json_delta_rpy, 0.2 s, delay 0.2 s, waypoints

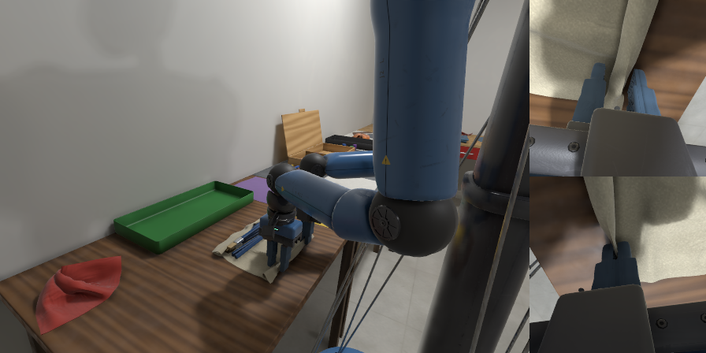R 272 -60 21, 0 0 -100, 100 0 0, 3. L 278 97 26, 0 0 -100, -100 0 0, 26. Base. Camera -2 626 456, 50 -80 -32, -84 -54 4

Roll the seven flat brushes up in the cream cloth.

{"right": {"position": {"x": 0.0, "y": 0.0, "z": 0.2}, "rotation": {"roll": -0.3, "pitch": -0.2, "yaw": 0.3}, "grip": 0.01}, "left": {"position": {"x": 5.7, "y": 0.6, "z": 28.6}, "rotation": {"roll": -0.5, "pitch": -0.1, "yaw": 0.1}}, "base": {"forward": -0.4, "left": -0.1, "turn_left": 0.0}}
